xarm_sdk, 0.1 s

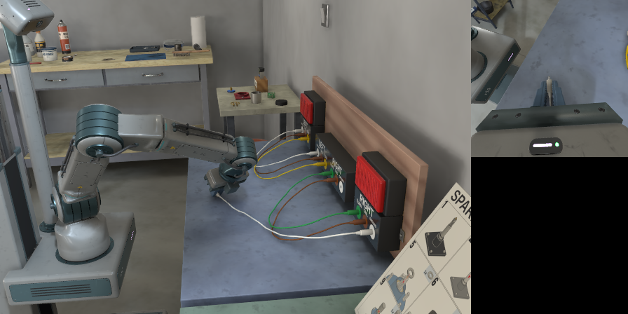R 455 27 16, -31 60 -74, 89 46 0, 11. Base. Camera 457 -1149 589, 5 93 -37, 100 -6 -4
arm.set_servo_cartesian([455.4, 27.3, 16.3, -179.8, -42.4, 117.4])
arm.set_gripper_position(83)
base.move(0.0, 0.0, 0.0)

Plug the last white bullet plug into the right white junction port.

arm.set_servo_cartesian([456.4, 26.4, 18.6, -179.8, -42.4, 116.9])
arm.set_gripper_position(0)
base.move(-0.1, 0.0, 0.0)
